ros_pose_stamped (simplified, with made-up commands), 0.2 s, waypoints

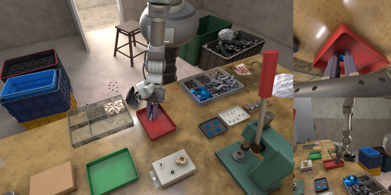R 515 80 723, 37 4 -93, -12 99 0, 16. Camera 956 259 1310, -64 -29 -71, -37 93 -5
pose: {position: {x: 0.5146, y: 0.0803, z: 0.7231}, orientation: {x: -0.060, y: 0.980, z: 0.011, w: 0.191}}
gripper: {position: 0.0162}

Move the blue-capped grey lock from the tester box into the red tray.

pose: {position: {x: 0.5150, y: 0.0803, z: 0.7227}, orientation: {x: -0.061, y: 0.980, z: 0.010, w: 0.190}}
gripper: {position: 0.0261}
